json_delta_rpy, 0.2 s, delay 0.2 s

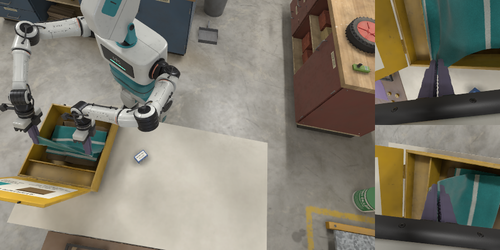R 645 -96 210, 36 19 -91, -81 -43 -40, 3. L 529 131 209, 35 19 -92, -81 -44 -40, 4. Base. Camera 586 634 1330, -39 -17 -90, -60 79 11

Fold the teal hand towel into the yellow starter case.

{"right": {"position": {"x": 3.7, "y": 2.0, "z": -9.4}, "rotation": {"roll": -0.4, "pitch": 0.5, "yaw": 0.0}, "grip": 0.00}, "left": {"position": {"x": 3.7, "y": 1.6, "z": -9.7}, "rotation": {"roll": -0.2, "pitch": 0.8, "yaw": 0.0}, "grip": 0.00}}
